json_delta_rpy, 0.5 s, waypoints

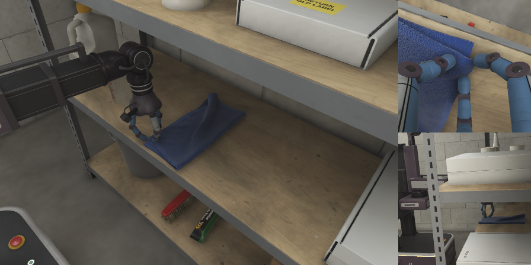R 639 -143 542, -4 -16 -99, 22 96 -16, 29, tips 0 -22 147, 19 11 147, -20 11 146. Camera 223 -709 1176, 55 50 -67, 67 -74 1

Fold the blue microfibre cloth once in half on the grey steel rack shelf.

{"arm": {"position": {"x": -1.0, "y": -4.6, "z": 1.0}, "rotation": {"roll": -1.4, "pitch": 0.5, "yaw": -0.2}, "grip": 0.07, "thumb": {"thumb_x": 0.0, "thumb_y": 10.8, "thumb_z": -0.3}, "index": {"index_x": -8.8, "index_y": -5.3, "index_z": -0.4}, "middle": {"middle_x": 7.5, "middle_y": -3.4, "middle_z": 0.2}}}
